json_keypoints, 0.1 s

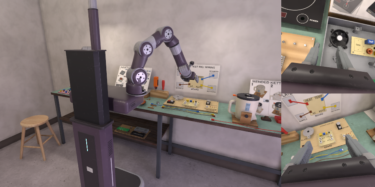R 528 -430 291, 84 -11 -53, -14 -99 0, 94. L 569 458 96, 65 0 -76, 0 -100 0, 48. Base. Camera -793 -641 575, 86 43 -29, 44 -90 -1
{"right": {"points": [426.7, -416.4, 354.4, 535.6, -373.6, 291.5, 520.1, -486.6, 291.3]}, "left": {"points": [491.4, 458.3, 187.7, 569.4, 424.3, 96.5, 569.1, 492.2, 96.2]}, "base": [0.0, 0.0, 0.000]}

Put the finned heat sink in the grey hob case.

{"right": {"points": [426.9, -415.8, 354.5, 535.8, -373.2, 291.5, 520.3, -486.2, 291.4]}, "left": {"points": [468.8, 510.1, 186.5, 546.7, 476.5, 95.1, 546.2, 544.4, 95.0]}, "base": [0.0, -0.3, 0.000]}
